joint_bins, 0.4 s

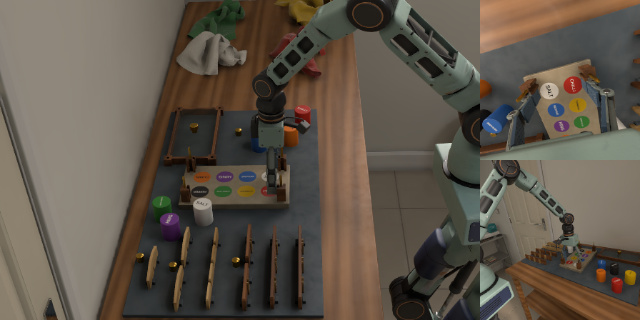R joints 8 38 -18 106 18 38 -31, 487 -185 55, 2 -1 -100, 10 99 -1, 99. Torso joints 388. Base. Camera 548 1333 1261, 1 -80 -60, -100 4 -7

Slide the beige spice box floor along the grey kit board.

132 113 129 157 127 113 120 183 128 128 128 128
